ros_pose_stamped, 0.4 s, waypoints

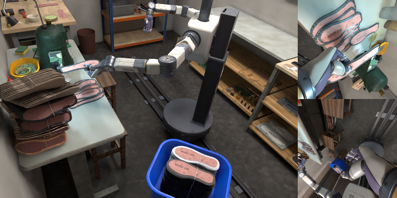R 532 -114 920, -41 91 2, 12 7 -99, 47, tips 15 15 125, 21 78 125, 4 78 125, -12 79 121, -27 80 110. L 572 623 917, 96 -26 0, -5 -18 98, 0, tips 15 -37 125, 21 -52 126, 4 -50 126, -12 -47 122, -27 -49 109. Base. Camera -265 1539 1706, 30 -70 -65, -89 -45 6
right_pose: {position: {x: 0.5323, y: -0.1135, z: 0.9195}, orientation: {x: -0.674, y: -0.193, z: 0.100, w: 0.706}}
right_gripper: {position: 0.0473}
right_thumb: {thumb_x: 0.0148, thumb_y: 0.0153, thumb_z: 0.1246}
right_index: {index_x: 0.0207, index_y: 0.0777, index_z: 0.1249}
right_middle: {middle_x: 0.0040, middle_y: 0.0776, middle_z: 0.1254}
right_ring: {ring_x: -0.0121, ring_y: 0.0786, ring_z: 0.1212}
right_little: {little_x: -0.0272, little_y: 0.0798, little_z: 0.1095}
left_pose: {position: {x: 0.5719, y: 0.6230, z: 0.9165}, orientation: {x: 0.600, y: 0.375, z: 0.480, w: 0.519}}
left_gripper: {position: 0.0000}
left_thumb: {thumb_x: 0.0153, thumb_y: -0.0372, thumb_z: 0.1246}
left_index: {index_x: 0.0211, index_y: -0.0521, index_z: 0.1262}
left_middle: {middle_x: 0.0039, middle_y: -0.0499, middle_z: 0.1259}
left_ring: {ring_x: -0.0121, ring_y: -0.0468, ring_z: 0.1218}
left_little: {little_x: -0.0274, little_y: -0.0488, little_z: 0.1093}
base: {forward: 0.0000, left: 0.0000, turn_left: 0.000}

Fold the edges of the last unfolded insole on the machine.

right_pose: {position: {x: 0.5301, y: -0.1133, z: 0.9196}, orientation: {x: -0.674, y: -0.192, z: 0.100, w: 0.706}}
right_gripper: {position: 0.0475}
right_thumb: {thumb_x: 0.0147, thumb_y: 0.0154, thumb_z: 0.1246}
right_index: {index_x: 0.0212, index_y: 0.0777, index_z: 0.1250}
right_middle: {middle_x: 0.0040, middle_y: 0.0777, middle_z: 0.1253}
right_ring: {ring_x: -0.0120, ring_y: 0.0787, ring_z: 0.1211}
right_little: {little_x: -0.0277, little_y: 0.0793, little_z: 0.1094}
left_pose: {position: {x: 0.5388, y: 0.5341, z: 0.9198}, orientation: {x: 0.631, y: 0.321, z: 0.429, w: 0.561}}
left_thumb: {thumb_x: 0.0147, thumb_y: -0.0541, thumb_z: 0.1185}
left_index: {index_x: 0.0196, index_y: -0.0401, index_z: 0.1211}
left_middle: {middle_x: 0.0046, middle_y: -0.0467, middle_z: 0.1245}
left_ring: {ring_x: -0.0117, ring_y: -0.0450, ring_z: 0.1209}
left_little: {little_x: -0.0279, little_y: -0.0484, little_z: 0.1091}
base: {forward: 0.0001, left: -0.0002, turn_left: 0.000}
